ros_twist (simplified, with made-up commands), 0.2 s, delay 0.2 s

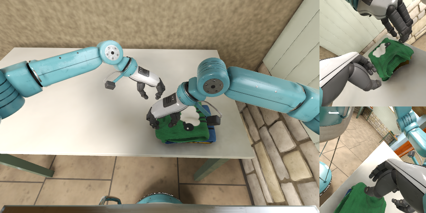R 366 -13 939, 0 0 -100, -1 100 0, 29, tips 15 25 124, 21 69 125, 4 68 125. L 505 32 919, 1 -7 -100, -3 100 -7, 28, tips 15 -25 125, 21 -68 125, 4 -68 125. Base. Head 0 54. Camera 138 0 1362, 58 0 -81, 0 -100 0

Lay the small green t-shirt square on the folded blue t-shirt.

right_twist: {linear: {x: 0.045, y: -0.234, z: 0.020}, angular: {x: 0.13, y: -0.01, z: 0.00}}
right_gripper: {position: 0.028}
right_thumb: {thumb_x: 0.000, thumb_y: 0.000, thumb_z: 0.000}
right_index: {index_x: 0.000, index_y: 0.000, index_z: 0.000}
right_middle: {middle_x: 0.000, middle_y: 0.000, middle_z: 0.000}
left_twist: {linear: {x: 0.000, y: 0.000, z: 0.000}, angular: {x: 0.00, y: 0.00, z: 0.00}}
left_gripper: {position: 0.028}
left_thumb: {thumb_x: 0.000, thumb_y: 0.000, thumb_z: 0.000}
left_index: {index_x: 0.000, index_y: 0.000, index_z: 0.000}
left_middle: {middle_x: 0.000, middle_y: 0.000, middle_z: 0.000}
cmd_vel: {linear: {x: 0.000, y: 0.000}, angular: {z: 0.00}}
head: {pan: 0.00, tilt: 0.00}
